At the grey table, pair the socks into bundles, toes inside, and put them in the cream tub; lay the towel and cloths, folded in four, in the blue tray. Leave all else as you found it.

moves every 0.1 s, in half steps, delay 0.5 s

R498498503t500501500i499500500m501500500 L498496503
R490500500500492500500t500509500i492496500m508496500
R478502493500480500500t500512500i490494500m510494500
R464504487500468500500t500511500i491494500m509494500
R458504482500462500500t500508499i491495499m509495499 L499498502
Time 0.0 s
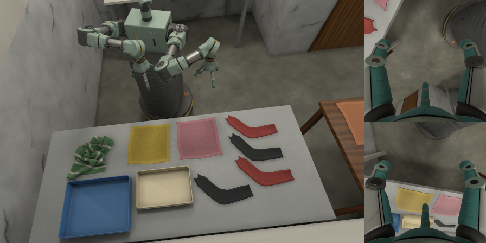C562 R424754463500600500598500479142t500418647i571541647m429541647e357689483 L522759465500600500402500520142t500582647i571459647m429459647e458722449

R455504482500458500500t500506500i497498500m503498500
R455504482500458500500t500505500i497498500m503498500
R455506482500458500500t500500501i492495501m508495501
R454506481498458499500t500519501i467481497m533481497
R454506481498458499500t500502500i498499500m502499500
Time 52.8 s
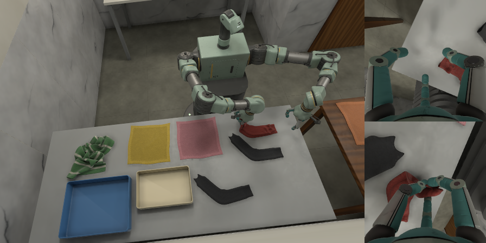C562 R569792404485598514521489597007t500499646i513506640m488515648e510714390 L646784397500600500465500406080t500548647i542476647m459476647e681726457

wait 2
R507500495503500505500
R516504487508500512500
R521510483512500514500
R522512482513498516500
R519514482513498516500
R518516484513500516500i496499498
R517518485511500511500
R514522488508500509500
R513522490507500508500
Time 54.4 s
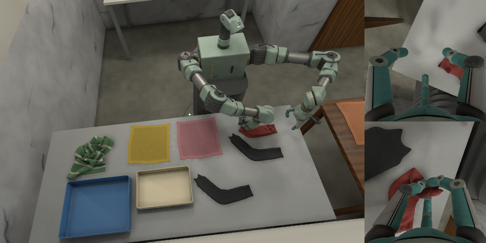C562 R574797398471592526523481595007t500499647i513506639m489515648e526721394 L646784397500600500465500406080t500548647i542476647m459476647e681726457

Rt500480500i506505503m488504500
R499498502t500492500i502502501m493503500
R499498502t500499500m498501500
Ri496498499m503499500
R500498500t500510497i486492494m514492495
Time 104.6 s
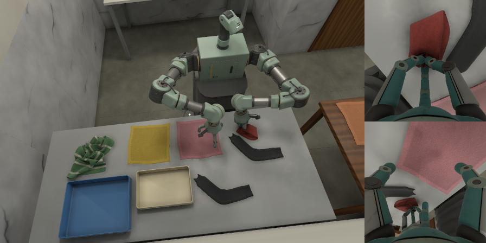C562 R522778375500600500482500598130t500427647i563536647m437536647e458700397 L574797398525596489511486402004t500509646i509495646m491494645e627724401

hold
hold
hold
hold
hold
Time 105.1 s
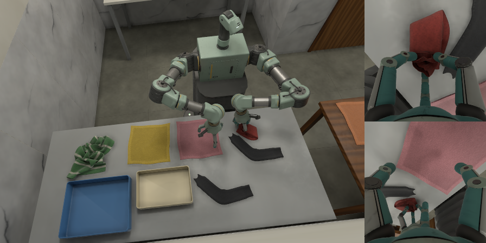C562 R522778375500600500482500598130t500427647i563536647m437536647e458700397 L574797398525596489511486402040t500528646i525486646m476486647e627724401

hold
hold
hold
L498498503
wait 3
L498494503t500508500i506497500m493496500
L493488505
L489478507
L485468509m498499500
L485462509i501499500
L485456509
L493452505500500503500
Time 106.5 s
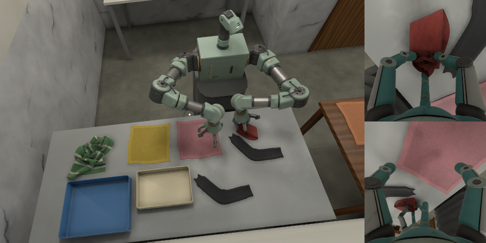C562 R522778375500600500482500598130t500427647i563536647m437536647e458700397 L574796398525596489511486402050t500534646i528484646m471483647e627724401

L504448501504500508500
L519444495507500513500
L536442490509500517500
L548444487508500519500
L558452485508500519500
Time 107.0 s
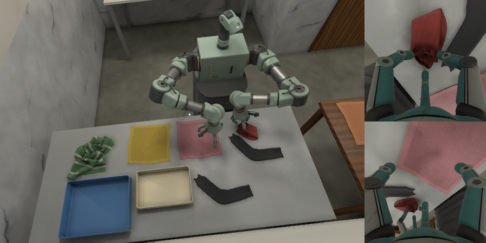C562 R522778375500600500482500598130t500427647i563536647m437536647e458700397 L571790399525596489511486402055t500536646i530482646m469482647e625720401

L562464483506500518500i499501500m501501500
L566476481507502513500t500493498i490506497m510506497
L571486477505502509500t500498500i497502500m503502500
L577490474505502507500t500494499i492505498m508505498
L584492472503502505500t500485496i482510493m518510493
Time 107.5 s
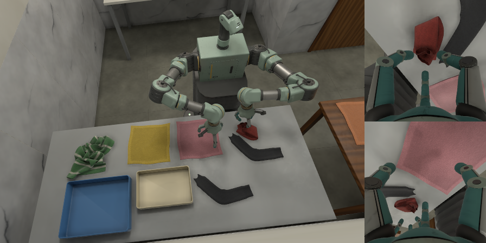C562 R522778375500600500482500598130t500427647i563536647m437536647e458700397 L578779397513599494512492401055t500536646i531482646m469482647e638716408

L592494471501502506500t500498500i498501500m502501500
L600494467501502506500t500504502i507496503m493496503
L609496466502502504500
L614496463503502505500
L621496460503502505500m497498500
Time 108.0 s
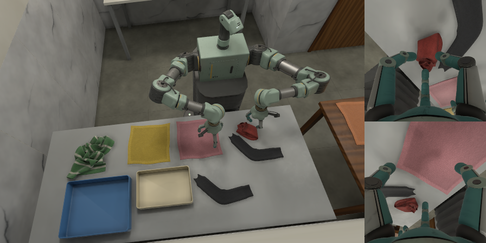C562 R522778375500600500482500598130t500427647i563536647m437536647e458700397 L591776392507600498511497401034t500528645i520488644m480488644e653716418

L628496458
L636496454502502504500
L617496462502502504500
L577498477
hold
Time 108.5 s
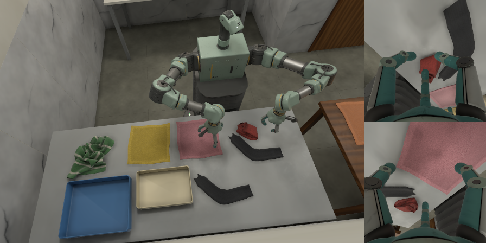C562 R523778375500600500482500598130t500427647i563536647m437536647e458700397 L612776385503600499510499401046t500531647i527485647m473484647e665718430

hold
hold
L499496502
L499496502
R515498507t500492500i507504500m493504500
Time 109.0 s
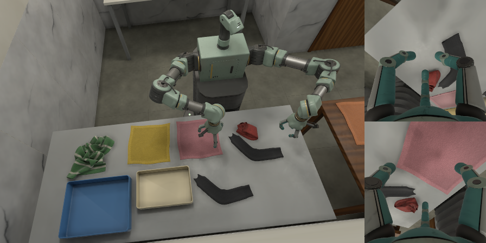C562 R523778375500600500482500598130t500427647i563536647m437536647e458700397 L632776378500600501509501400047t500532647i527484647m473484646e670719437

R546498516500498500500t500491500i508505500m492505500
R576500527500496500500
R594500533500494500500
R600500535500494500500
R601500537500494500500
R601500537
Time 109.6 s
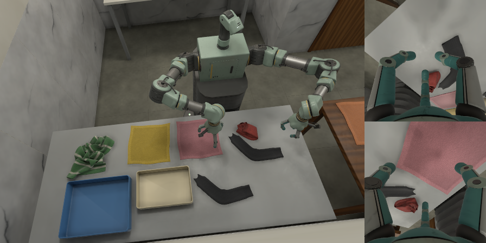C562 R524778376500600500482500598139t500422647i567539647m433539647e460700396 L632776378500600501509501400047t500532647i527484647m473484646e670719437

R601500537498496499500
R601502537498494499500
R601502537
R603500538501494498500
R601500537501494498500
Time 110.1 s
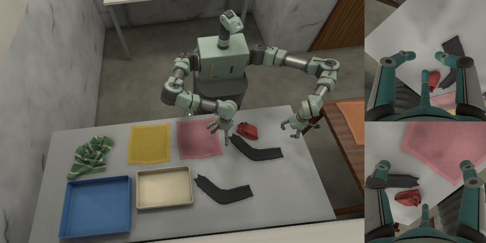C562 R542779381499600500479500598142t500418647i571541647m429541647e477700392 L632776378500600501509501400047t500532647i527484647m473484646e670718437

R585500531
R555500521
hold
hold
hold
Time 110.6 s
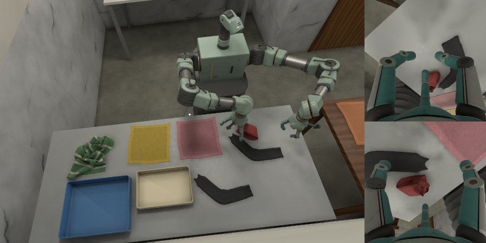C562 R562779388500600500476500597142t500418647i571541647m429541647e497701392 L632776378500600501509500400047t500532647i527484647m473484646e670718437

hold
hold
R508498503500512500500t500509500i493496500m507496500
R516498505500524500500t500512500i490494500m510494500
R522502507500534500500t500511499i491495499m509494499
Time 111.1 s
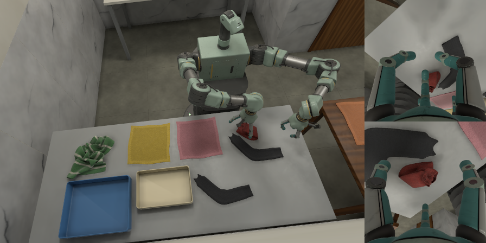C562 R571780391500600500474500597142t500418647i571541647m429541647e503702392 L632776378500600501509501400047t500532647i527484647m473484646e670718437

R525504510500540500500t500501501i498499501m502499501
R525506510500540500500t500510502i486492503m514492503
R524508509500542500500t500499500i498499500m502499500
R521510506498540499500t500500498i500500498
R519514505498542499500t500499499i501501499m499500499
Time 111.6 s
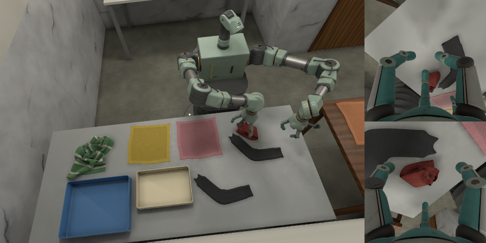C562 R574780391500600500483500599126t500429647i562536647m439536647e505702393 L632776378500600501509501400047t500532647i527484647m473484646e670718437

R516516505500542500500t500515501i483490500m518490500
R515518507500542500500t500505501i494497501m505497501
R513518506500540500500t500497499i505503498m494503498
R509520505500540500500i512507498m488507498
R506520502500540500500
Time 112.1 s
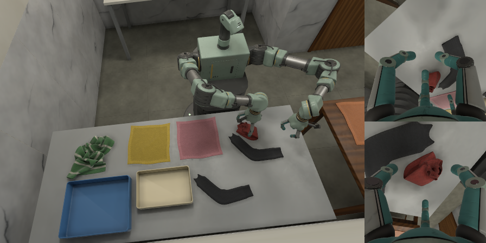C562 R579782392500600500511500599119t500431647i558534647m443533648e510704393 L632776378500600501509501400047t500532647i527484647m473484646e670718437

R503522502500540500500
R502526504
R500532503500516500500
R499540502
R498546503
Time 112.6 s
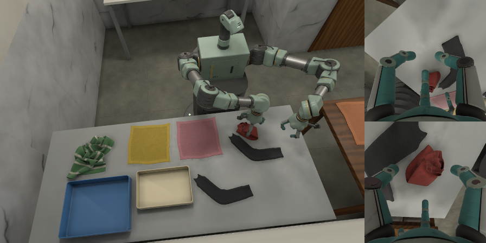C562 R581786393500600500538500592119t500432647i558534647m442533647e513708393 L632776378500600501509501400047t500532647i527484647m473484646e670718437

R498548503
R498546503498500499500
R496542502
R498538503
R499532502
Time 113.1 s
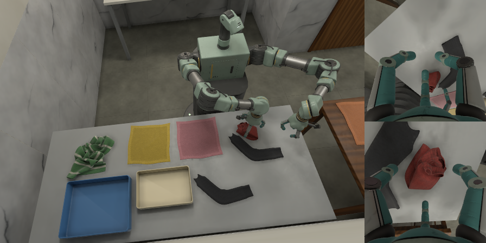C562 R582794393500600501549500587120t500432646i559535646m441534646e515712392 L632776378500600500509500400047t500532647i527484647m473484646e670718437

R499528502
R497518500
hold
hold
hold
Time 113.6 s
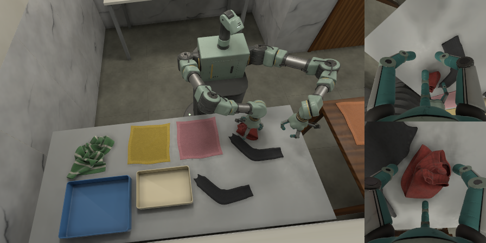C562 R582802393500600500549500587121t500432646i559535646m441534646e516718391 L632776378500600501509501400047t500532647i527484647m473484646e670718437

hold
Rt500511500i492495500m508496500
R499498502t500515500i489494500m511494500
Rt500513500i489494500m511494500
Ri489494500m511494500
Ri489494500m511494500
Rt500503500i490493500m511494500
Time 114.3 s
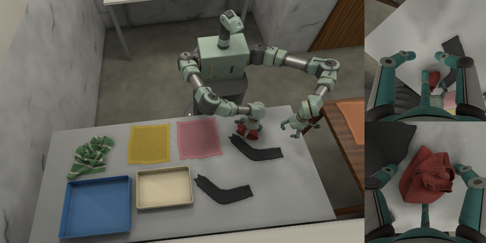C562 R582804393500600500549500587120t500432646i559534646m441534646e516720390 L632776378500600500509500400047t500532647i527484647m473484646e670718437

Rt500506500i490494500m510494500
Rt500508500i490494500m510494500
Rt500511500i490494500m510494500
Rt500512500i490494500m509494500
Rt500512500i496498500m504497500
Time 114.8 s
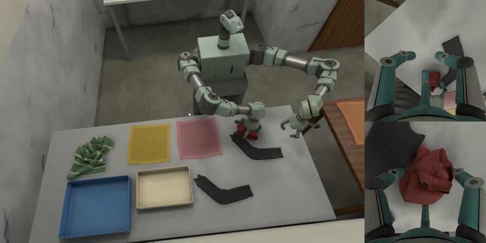C562 R582804393500600500549500587086t500445646i543525646m458525646e516719391 L632776378500600501509500400047t500532647i527484647m473484646e670718437

Rt500512500i496498500m504498500
Rt500503500i495497499m505497499
Rt500510497i483490494m517491494
Rt500518494i474485488m526485488
Rt500521492i474485486m526485486
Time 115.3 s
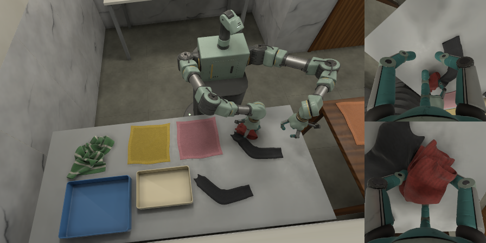C562 R582804393500600500549500587057t500458646i530517647m471517647e516719390 L632776378500600501509501400047t500532647i527484647m473484646e670718437

Rt500515495i483490492m517490492
Rt500506499i491496498m509496498
Rt500501501i495500500m505499500
Rt500500502i497501501m503500501
Rt500500501i498501501m502501501
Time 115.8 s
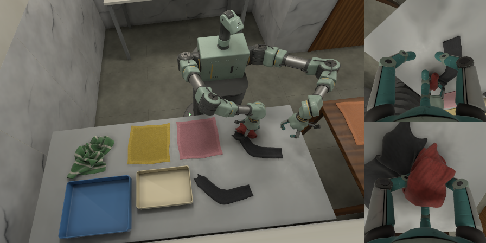C562 R582805393500600500549500587019t500476643i513507641m488506641e516720390 L632776378500600501509501400047t500532647i527484647m473484646e670718437

Rt500499501i499501501m501501501
Ri499501501m501501501
hold
Ri499501500m501501500
Rt500499500i499500500
R497498500
Ri500500501m500501500
hold
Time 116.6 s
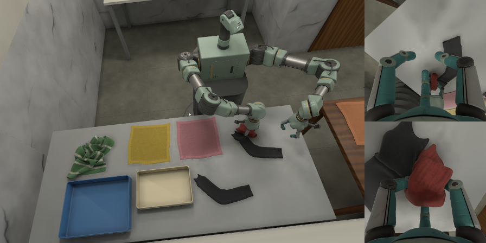C562 R582804393500600500549500587023t500475645i515508645m486508645e516720390 L632776378500600501509501400047t500532647i527484647m473484646e670718437

hold
Rt500500501
hold
hold
hold
hold
hold
hold
hold
R499498502
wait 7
R497492500
R497484500
R497476500
R499472502
R499470502
R499470502m501499500
R496468502
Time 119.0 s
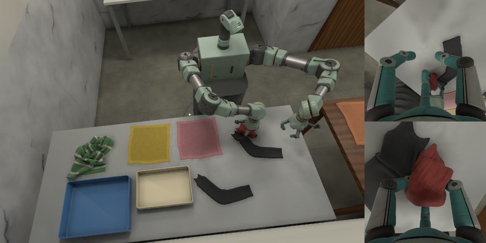C562 R582804393500600500549500587025t500474647i516509647m485509646e516719390 L632776378500600501509501400047t500532647i527484647m473484646e670718437

R494468501
R491464498
R488464496t500501500e492472504
R487462494e492472504
R483462492
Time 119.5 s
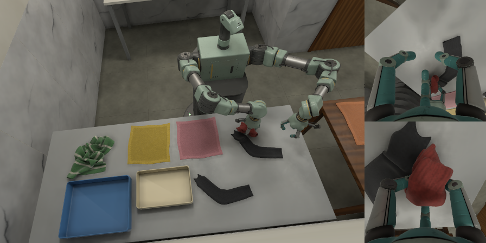C562 R582799392500600500549500587025t500474647i516509647m485509646e515716391 L632776378500600501509501400047t500532647i527484647m473484646e670718437

R482460491
R482460491
R485470493
hold
hold
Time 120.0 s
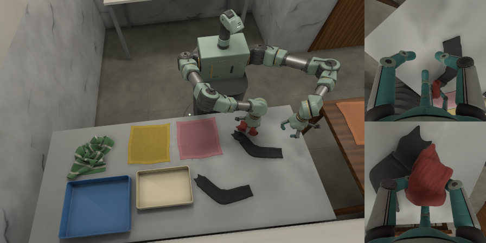C562 R580792391500600500549500587025t500474647i516509647m485508646e513710392 L632776378500600501509501400047t500532647i527484647m473484646e670718437

hold
hold
R476488486499496502500
R454480471499492502500
R435474459497490500500
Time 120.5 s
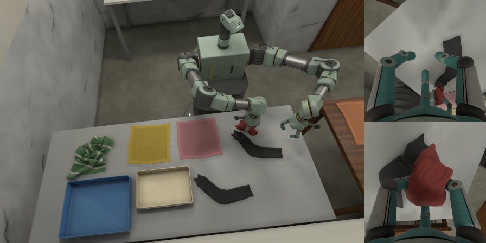C562 R578787390500600500549500587025t500474647i516509647m485508646e510707392 L632776378500600501509501400047t500532647i527484647m473484646e670718437

R426472454497488500500
R425472453497488500500
R423474452497488500500
R423478452499488502500
R422480451497488500500
R419484451497488500500
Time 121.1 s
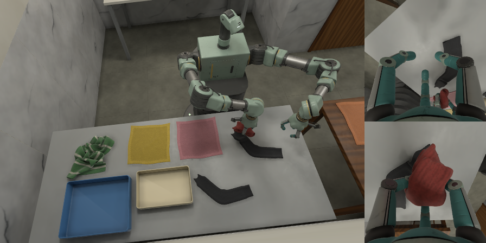C562 R570784384500600499545501589025t500474647i516509647m485508646e503705391 L632776378500600501509501400047t500532647i527484647m473484646e670718437

R419488451497486500500
R416492451496486502500
R413494452495488503500
R410496452495488503500
R409496451493490502500
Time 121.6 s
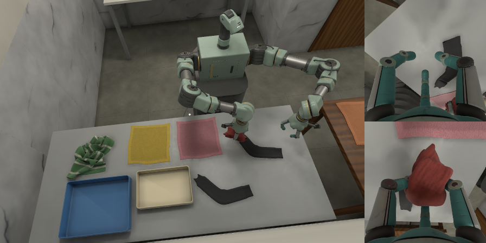C562 R555780374500600497538502593025t500474647i516509647m485508646e489702391 L632776378500600501509501400047t500532647i527484647m473484646e670718437

R406498451493490502500
R404498450493490502500
R402498450495488503500
R399498451495488503500
R397498449492488504500
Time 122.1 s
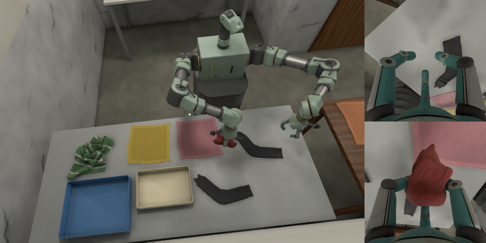C562 R539780365499600495530506595025t500474647i516509647m485508646e476701392 L632776378500600501509501400047t500532647i527484647m473484646e670718437

R396498451492490504500
R396496451493490502500
R394496450493490502500
R396496448493488502500
R396498451495488503500
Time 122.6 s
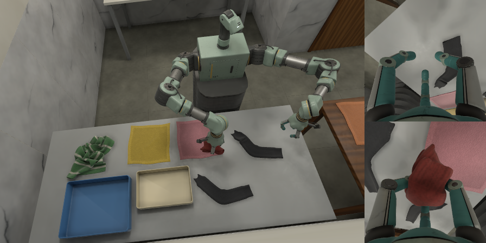C562 R520780354497600490522510597025t500474647i516509647m485508646e462702394 L632776378500600501509501400047t500532647i527484647m473484646e670718437

R397498449495488503500
R399498451495490503500
R399498451492490504500
R402498453492490504500
R402498453492488504500
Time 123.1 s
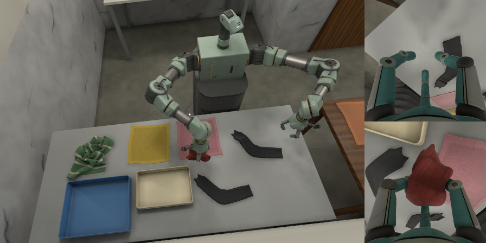C562 R500779344497599486515514598025t500475647i516509647m485508646e451703398 L632776378500600501509500400047t500532647i527484647m473484646e670718437

R405498453493488502500
R409498454493488502500
R412498453493490502500
R416498454495490503500
R421498455495490503500
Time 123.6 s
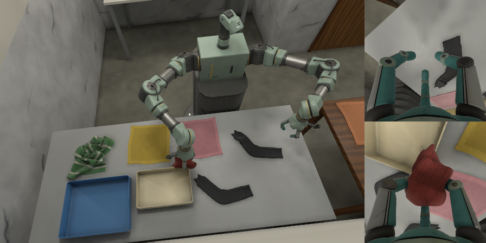C562 R480780334496598482507519598025t500475647i516509647m485508646e443706401 L632776378500600501509500400047t500532647i527484647m473484646e670718437

R425500456495490503500
R429502457493492502500
R431508458493494502500
R434514458493494502500
R435522459495494503500
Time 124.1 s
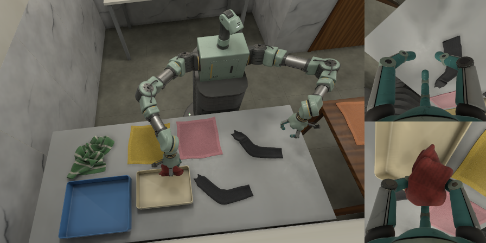C562 R463780324496597478499522598025t500475647i516509647m485508646e439710402 L632776378500600500509500400047t500532647i527484647m473484646e670718437

R438524459495494503500
R443528460495494503500
R447526463495494503500
R461520475
hold
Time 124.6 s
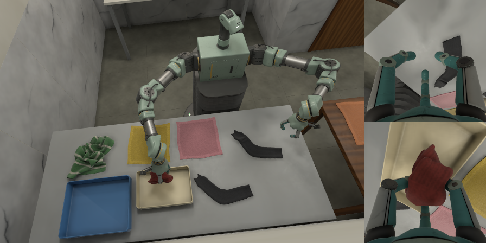C562 R450782315496596474494526596025t500475647i516509647m485508646e440716400 L632776378500600500509500400047t500532647i527484647m473484646e670718437

hold
hold
hold
hold
hold
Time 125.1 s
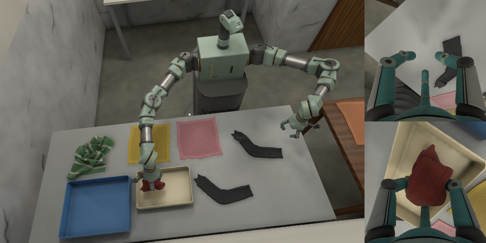C562 R440787308495596472490528596025t500475647i516509647m485508646e444723396 L632776378500600501509501400047t500532647i527484647m473484646e670718437

hold
R502496504
R502496507
hold
R502496507
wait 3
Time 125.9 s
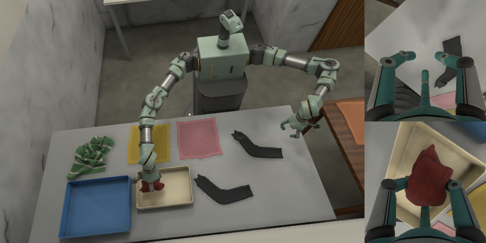C562 R440787308495596471490528596025t500475647i516509647m485508646e445724396 L632776378500600501509501400047t500532647i527484647m473484646e670718437

R502512501
R501526498
R502538497
R501540496
R501538498
R500536500
R500534503
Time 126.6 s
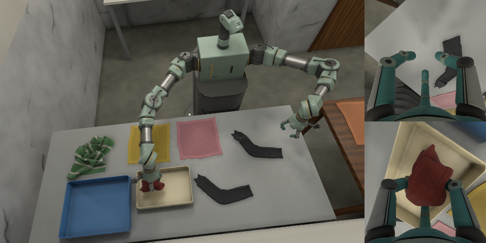C562 R440788308495596471490528595025t500475647i516509647m485508646e445724395 L632776378500600501509500400047t500532647i527484647m473484646e670718437

R500530503
R502528504
R501526506
R501518506
hold
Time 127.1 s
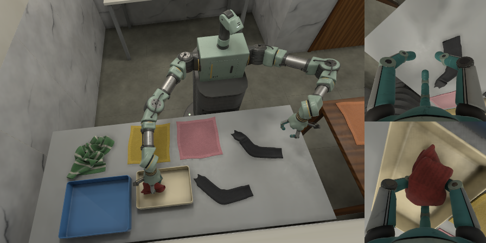C562 R441796307495596472490528596025t500475647i516509647m485508646e447730394 L632776378500600501509501400047t500532647i527484647m473484646e670718437

hold
hold
hold
hold
Rt500498500i502501500m498502501
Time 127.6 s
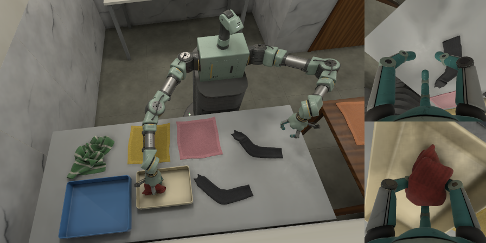C562 R441802307495596471490528596025t500475647i516509647m485508646e447733394 L632776378500600501509501400047t500532647i527484647m473484646e670718437

Rt500484501i516510502m483510503
Rt500469501i532519501m467519502
Rt500468499i534520499m465521499
Ri525514498m466521497
Rt500490499m470519496
R502506504m475517495
Rt500499500m480514496
Rm485512497
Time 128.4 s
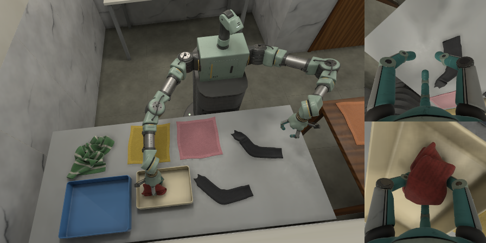C562 R440801306495596471490528595065t500453648i535521649m470516648e447733394 L632776378500600500509500400047t500532647i527484647m473484646e670718437

Rm491509498
Rm495507500
Rm499505501
Rm502503502
Rm504501502
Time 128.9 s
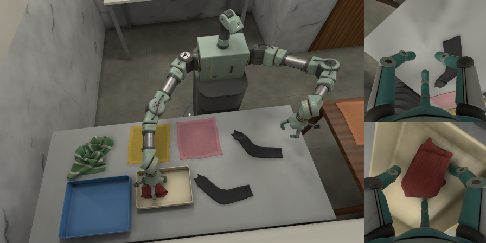C562 R440800307496596471491528596113t500438647i553531647m439533644e447733393 L632776378500600500509500400047t500532647i527484647m473484646e670718437

R500508503m506500502
Rm508498502
Rm510497503
R496506502m511496503
Rm512495503
R494506501m513494503
